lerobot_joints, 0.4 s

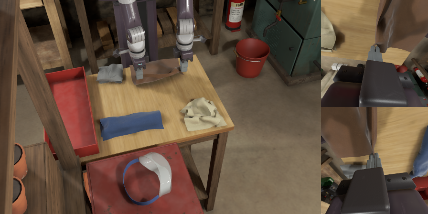R joints -11 60 10 84 0 26 -79, 494 -101 878, -2 0 -100, 100 1 -2, 2. L joints -11 52 29 68 1 31 -79, 507 102 883, -1 0 -100, -100 -1 1, 1. Torso joints 811. Base. Camera 1597 -250 1874, -66 14 -74, 24 97 -3
{"right_j1.pos": -11.5, "right_j2.pos": 60.5, "right_j3.pos": 10.2, "right_j4.pos": 84.2, "right_j5.pos": 0.1, "right_j6.pos": 26.1, "right_j7.pos": -79.0, "right_grip.pos": 3, "left_j1.pos": -10.9, "left_j2.pos": 52.0, "left_j3.pos": 29.1, "left_j4.pos": 68.3, "left_j5.pos": 0.5, "left_j6.pos": 31.0, "left_j7.pos": -79.2, "left_grip.pos": 2, "t1.pos": 811.0, "forward.pos": 0.0, "left.pos": 0.0, "turn_left.pos": 0.0}

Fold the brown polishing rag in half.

{"right_j1.pos": -10.7, "right_j2.pos": 71.3, "right_j3.pos": 7.7, "right_j4.pos": 72.2, "right_j5.pos": 0.3, "right_j6.pos": 28.9, "right_j7.pos": -80.0, "right_grip.pos": 1, "left_j1.pos": -9.8, "left_j2.pos": 66.7, "left_j3.pos": 22.7, "left_j4.pos": 54.3, "left_j5.pos": 0.0, "left_j6.pos": 36.2, "left_j7.pos": -80.3, "left_grip.pos": 0, "t1.pos": 811.1, "forward.pos": 0.1, "left.pos": -0.1, "turn_left.pos": 0.0}
